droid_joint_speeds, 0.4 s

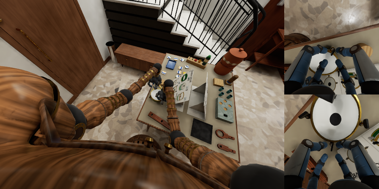R joints -26 14 8 87 -2 -101 107, 615 -53 100, 0 0 -100, 2 -100 0, 46, tips 0 -33 179, 33 0 179, 0 33 179, -32 0 179. L joints 2 37 -31 59 18 -91 -131, 765 73 113, 0 -1 -100, 91 42 0, 46, tips 0 33 179, 33 0 179, 0 -33 179, -32 0 179. Torso joints 540. Base. Camera 102 20 1018, 48 15 -86, 29 -96 0

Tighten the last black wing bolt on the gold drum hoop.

[0.19, 0.00, -0.24, -0.03, 0.06, 0.02, -1.76, 0.76, 0.000, 0.000, 0.000, 0.000, 0.000, 0.000, 0.000, 0.000, 0.000, 0.000, 0.000, 0.000, -0.18, -0.05, 0.35, -0.03, -0.21, 0.00, 1.71, 0.76, 0.000, 0.000, 0.000, 0.000, 0.000, 0.000, 0.000, 0.000, 0.000, 0.000, 0.000, 0.000, 0.000, 0.000, 0.000, 0.000]
